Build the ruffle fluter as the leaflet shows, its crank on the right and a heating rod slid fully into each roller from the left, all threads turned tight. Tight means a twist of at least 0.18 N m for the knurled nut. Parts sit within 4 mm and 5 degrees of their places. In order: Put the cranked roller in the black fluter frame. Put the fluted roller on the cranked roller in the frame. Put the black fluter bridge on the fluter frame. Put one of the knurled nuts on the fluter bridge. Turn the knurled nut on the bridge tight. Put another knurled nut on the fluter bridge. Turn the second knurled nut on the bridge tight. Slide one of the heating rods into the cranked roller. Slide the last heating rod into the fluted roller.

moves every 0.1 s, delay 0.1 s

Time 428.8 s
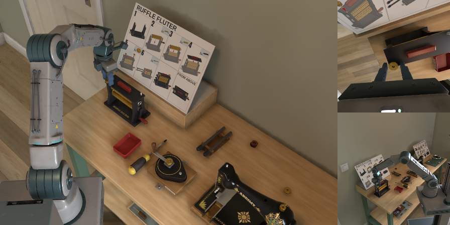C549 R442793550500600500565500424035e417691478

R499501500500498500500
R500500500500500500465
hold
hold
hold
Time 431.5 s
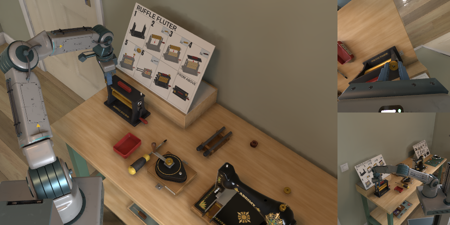C549 R442793551500600501467499595024e388707486

R500500499499556500500
R500500499499557500500
R500500499499557500500e489516504
R500500499499557500500
R500500499499556500500
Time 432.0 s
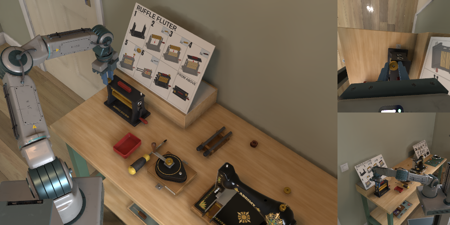C549 R442793551500600501563499578024e382715488

R500500499500553500500e493515505
R500500499500535500500
hold
hold
hold
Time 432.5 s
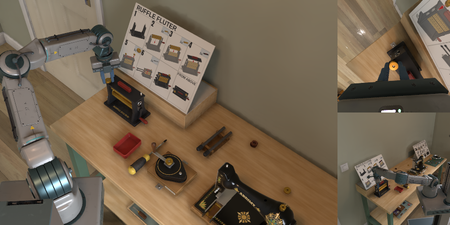C549 R442793551500600501596499529024e379720489

R500500499500501500511
hold
hold
hold
R501500500500489500500
R501500500500467500500
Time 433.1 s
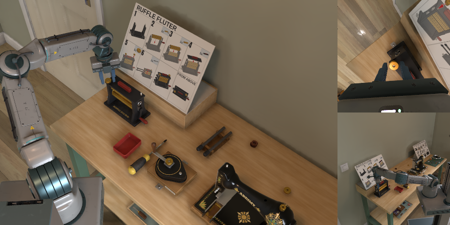C549 R442793550500600501596499529035e379720489

R500499500500451500500e508488498
R500499500500445500500
R499500500500444500500
R500500500500444500500e510486496
R500500500500444500500
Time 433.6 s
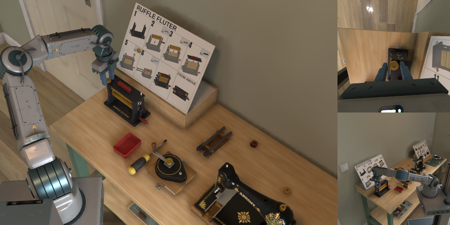C549 R442793550500600501547499588035e383714488

R500500500500444500500
R500499500500444500500e511486496
R501499500500444500500
R500500500500444500500
R500500500500444500500e513487495
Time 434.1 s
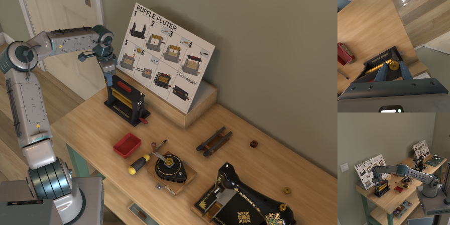C549 R442793550500600501451499587035e388707486

R500500500500444500500
R500500500500444500500
R500499500500444500500e514489494
R500499499501444500500
R499500500501444500500
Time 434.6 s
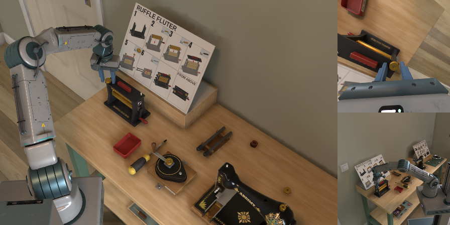C549 R442793551500600500400500506035e396700483

R500500500500444500500e515490496
R501499500500444499500
R500499500500444500500
R500500500500456500500
R501500500500477500500
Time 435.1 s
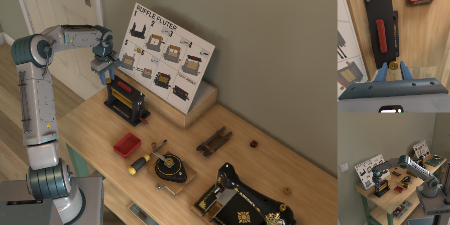C549 R442793550500600501441501419035e404695481

hold
hold
R500500500
R500498500
R500494500
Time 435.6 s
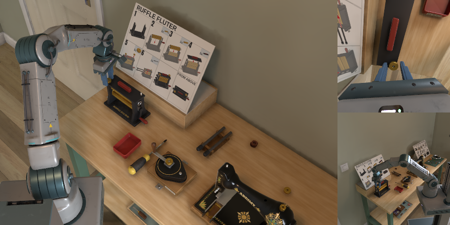C549 R442793551500600501459501409035e407694480

R502488499501500500500e497496495
R504482498503500499500
R508479496506500497500
R515480494509499495500
R522484491512498493500
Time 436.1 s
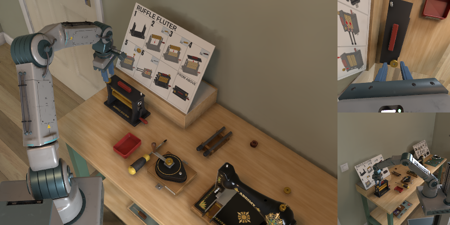C549 R444785549503600507459507409035e406690476

R525488489515498491500
R527491488516498489509
R528493487516498488500
R530496487516499487500
R530497486515499486500
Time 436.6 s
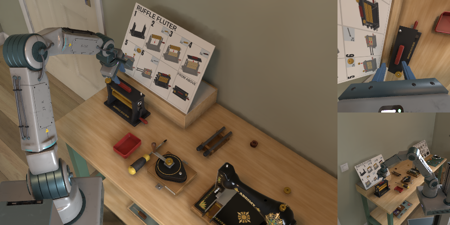C549 R458780543519593533467537414044e408679462

R531498485514500485500
R533498485513500484500
R536499483511501483500
R538501480510502483500
R541504477507504483500
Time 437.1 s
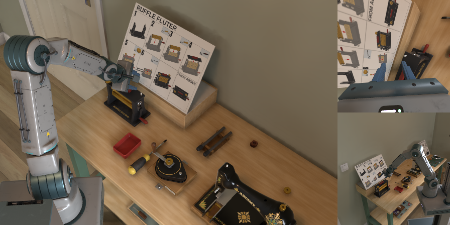C549 R475779535543574552481563425044e412674454

R544506474504505484500e507506512
R546508472500506486500e507509517
R550510469496508488500e507512521
R551512467493509490500e506515524
R550512467491509491500e508517524
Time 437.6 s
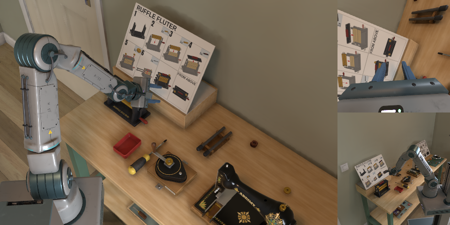C549 R499783521565560547490568427044e416678461

R551512466490508493500e512518524
R551513465490508494500e516519524
R550514466490508495500
R549514466490507496500
R549514466491506497500
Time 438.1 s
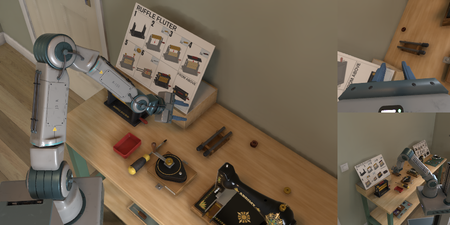C549 R524790503577558527486556418044e423687473

R549515465491506497500
R549515466491505497500
R548514468492504497500
R548514467492504498500e538522505
R548515467492504499500e539522503
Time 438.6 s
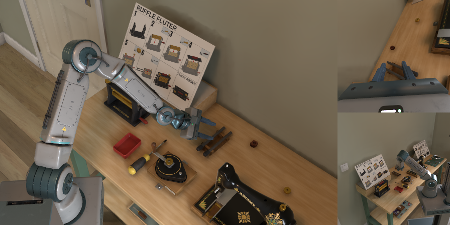C549 R550797486581557511481543412044e439699481

R548515467492504499500e539524502
R548515467492504500500e537526501
R547515467491505501500e535529500
R547515466490506502500e534532499
R547515466489507503500e534536499
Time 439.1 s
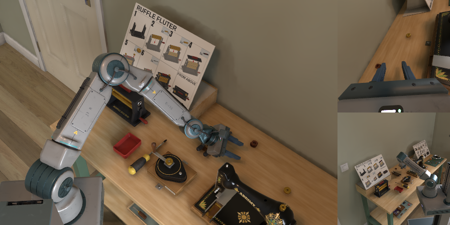C549 R575805468581558495473529408044e459712482

R547515466489508503500
R547514466489508502500
R547514466488508501500
R543513468489507500500
R537511473491506499500
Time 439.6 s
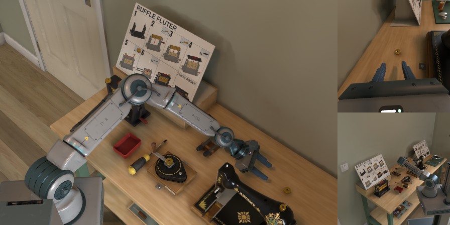C549 R599813451576558472460509409044e477733480

R528507480493505499500
R518505488495503499500
R509502494497502499500e505517498
R504500497e501509500
Re501503500
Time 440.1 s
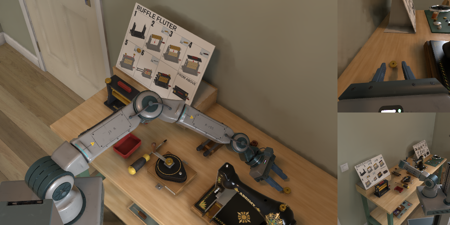C549 R610816443575554461454500411044e485749476

hold
hold
hold
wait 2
R506507498
R512514496
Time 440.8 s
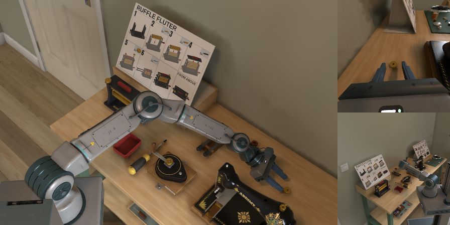C549 R610816443575554461454500411044e486750476

R513518494
R511514495
R507509497
R505505498
hold
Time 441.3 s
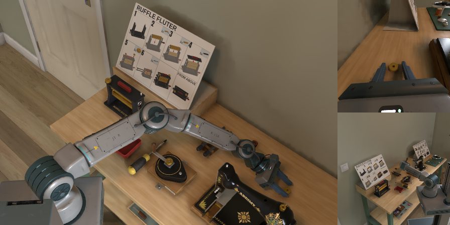C549 R616823441575554461454500411044e490757471

R500500500
hold
R500500500500500500460
R500500500500500500460
R500500500500500500461
hold
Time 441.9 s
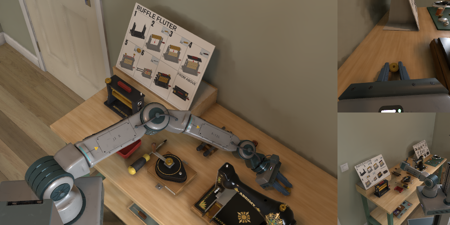C549 R616823441575554461454500411025e491758470

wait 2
R500496500
R500491500
R499483500
R498475501500499500500
R495465504501497501500
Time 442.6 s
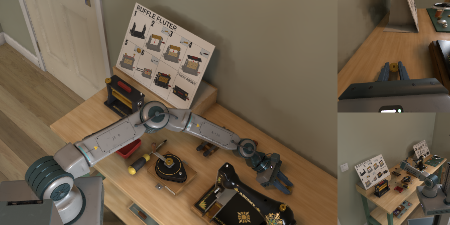C549 R616820440575554461454500411025e491755471

R491458506501495501500
R486453509501492501500
R481452512501490502500
R475454517501487502500
R470458520501485502500
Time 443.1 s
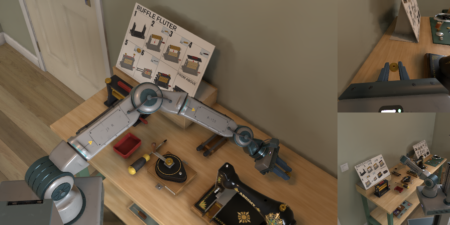C549 R611799444578556470464501407025e485730471

R465464524501483501500
R462468526501481501500
R459472528501480500500
R457474528500480499500e471451471
R454478529499480499500e471457472
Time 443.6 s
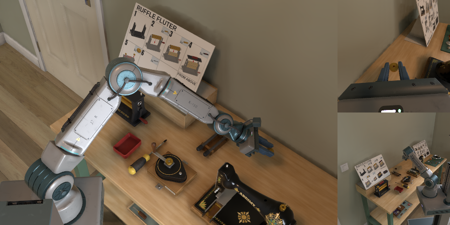C549 R592781456582557496494502400025e470699462

R452483529498480500500
R451491530498480500500
R451498531498480500500
R450502532498480501500
R450504530498480501500
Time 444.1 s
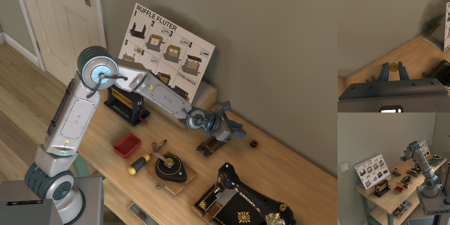C549 R568774472579556523529499404025e456682451

R451506529499480501500
R451507529499480501500e490490483
R451507529499479501500
R451506528499479500500
R450506529499480500500
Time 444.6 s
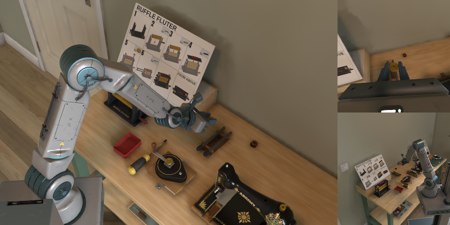C549 R542776487566558548561497421025e449675443

R449507530499480501500
R449506529499479501500
R451506526498479501500
R453506525499480501500
R453506525499480502500
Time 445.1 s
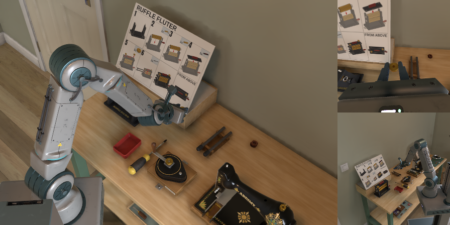C549 R516779502544559567585495448025e444673440

R455506524500480503500
R456505523501480502500
R456505522503480502500
R457504522504480502500
R463503519504482501500e507504506
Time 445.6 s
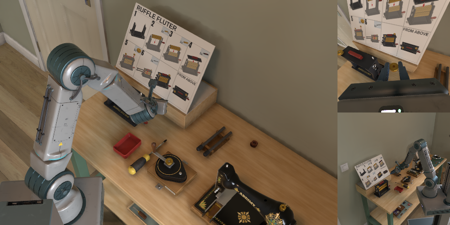C549 R492782514517559579598498481025e443673442

R470502516504486501500
R479501510504490501500
R487500506502494501500
R494500503501497500500
hold
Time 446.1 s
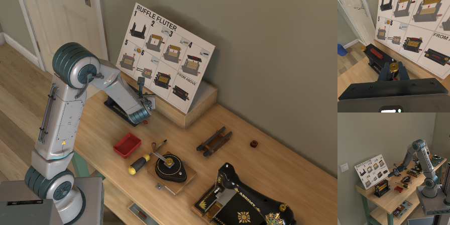C549 R478783521497555584600500503025e445675445

hold
R500500500
hold
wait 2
R499501505
R499502511
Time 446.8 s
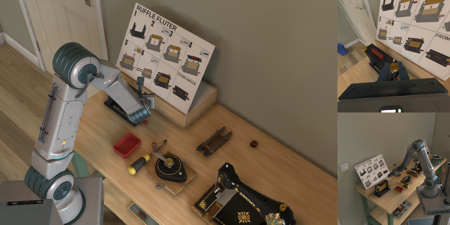C549 R478783522496554584600500504025e445675445

R499505520
R499507526
R499509525
R499510519
R499510509
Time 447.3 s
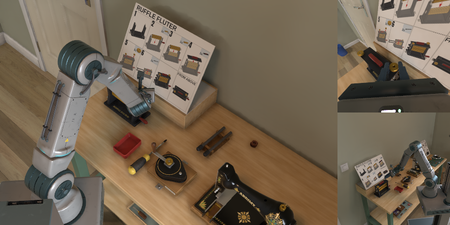C549 R477786533496554584600500504025e447678451

R499509503
R500508500
R500507499
R500505500
R500503500
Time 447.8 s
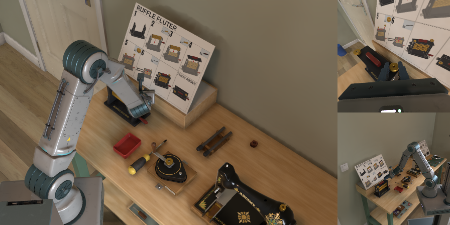C549 R477790534496554584600500504025e449681455

R500504500
hold
hold
R500504500499500500510
hold
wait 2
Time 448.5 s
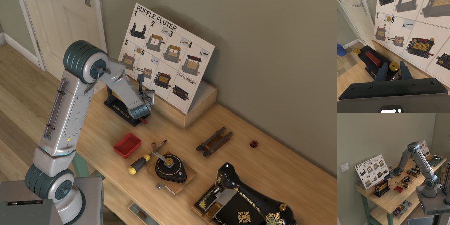C549 R477791534496554584600500504035e449682456

R500499500499500500500
R500500500496500500500
R499500500492500500500
R499501499487499499500
R500501499484499499500
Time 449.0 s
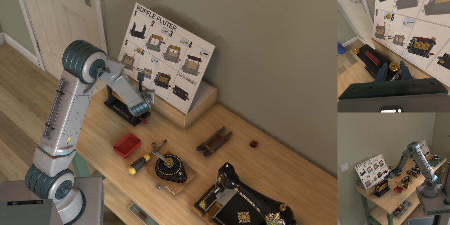C549 R477791534496559581600500504035e448681455

R500501499482500499500
R500500499481500499500
R501499500482500499500
R501500499482501499500
R500502499482501499500
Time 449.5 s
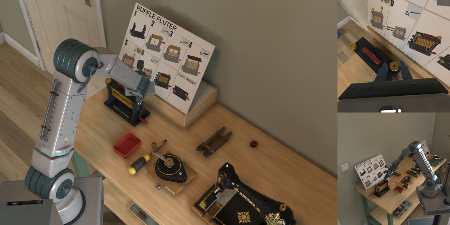C549 R477791534496581559600501505035e443678454

R499502499481500499500
R500503498481500499500
R501503498481500499500
R501503498481500499500
R500502498481500499500
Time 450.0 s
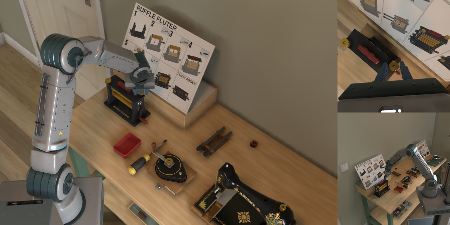C549 R477792533498595530600501505035e431682465

R500502498482500499500e483519527
R500501499485500499500
R500501500489500499500e487516519
R500501499494491499500e488512514
R500501499497474499500e487509511
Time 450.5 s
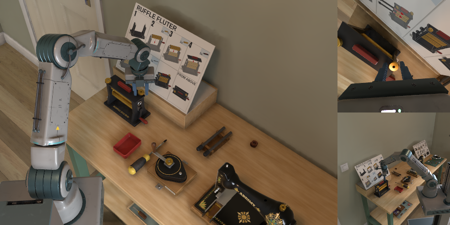C549 R477793532499600502600500505035e423691477

R500500500499461500500e490506507
R500500501500456500500e494504504
R500500500500465500500
R500500499500482500500
hold
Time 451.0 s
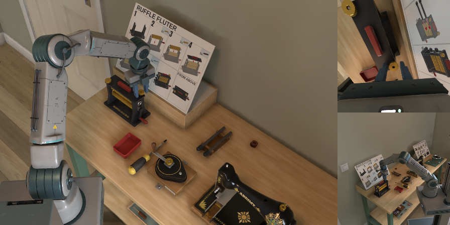C549 R477793532500600500581500559035e419693480

R500500500
hold
hold
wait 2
R500499501500500500465
hold
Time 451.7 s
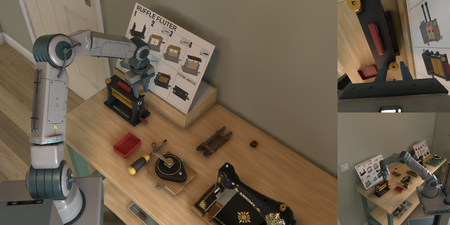C549 R477793532500600500578500563035e420693480

hold
hold
R500500500500504500500
R500500500500523500500
R500500500500545500500
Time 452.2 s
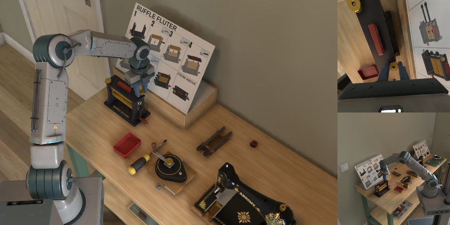C549 R477793532500600500579500561025e420693480

R500500500500556500500
R500500500500558500500
R500500500500559500500
R500500500500559500500
R500500500500559500500
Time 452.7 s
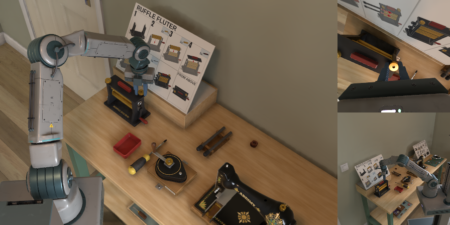C549 R477793533500600500596500474025e413698484

R500500500500558500500
R500500500500558499500
R500500500500559500500
R500500500500559500500
R500500499499559500500
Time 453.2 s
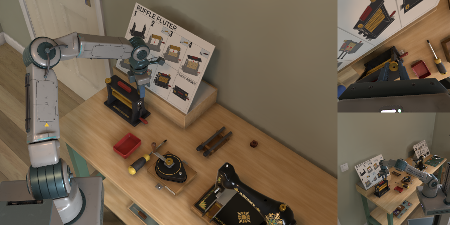C549 R477793533500600500526500403025e405706489

R500500499499559500500
R500500499500559500500
R500500499499558500500e490521509
R500500499499558500500
R500500499499559500500
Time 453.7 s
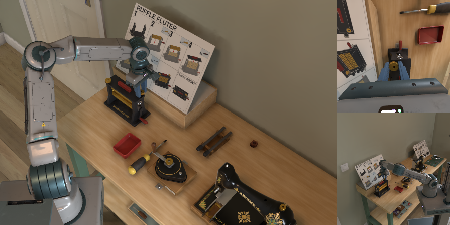C549 R477793533500600500429500430025e400715494

R500500499499559500500
R500500499499559500500
R500500499500559500500
R500500499500559500500
R500500499499555500510e496517506
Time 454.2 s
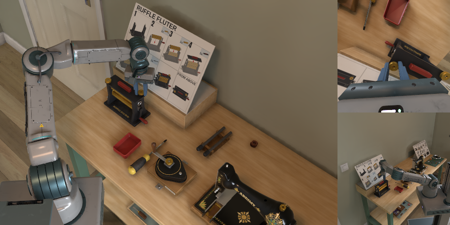C549 R477793533500600500404500526025e397723497

R500500499499535500500
R500500499500514500500
hold
R501500500500496500500
R500500500500476500500
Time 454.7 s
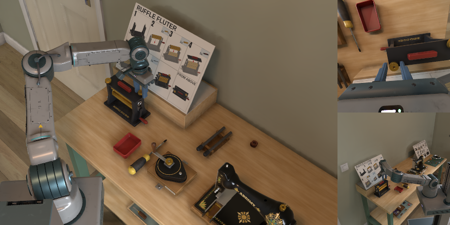C549 R477793532500600500430500571035e395728498

R500500500500455500500
R500499500500444500500
R500499500500442500500
R500500500500441500500e505486495
R500500500500441500500
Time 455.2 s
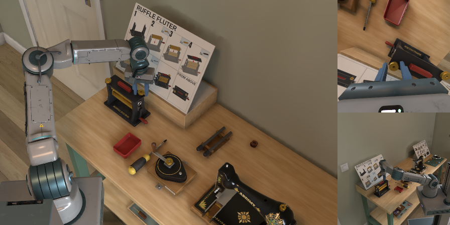C549 R477793533500600500400500506035e397721496

R500500500500441500500
R500499500500441500500
R500499500500441500500
R500499500500442500500
R500500500500442500500
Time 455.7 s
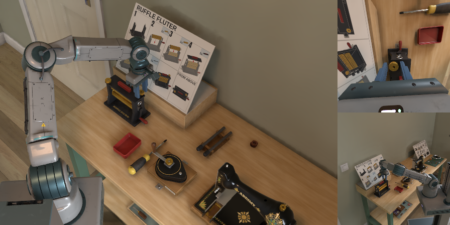C549 R477793533500600500445500416035e401713493

R500500500500441500500e509486493
R500500500500441500500
R500499500500441500500
R500499500500442500500
R501500500500442500500
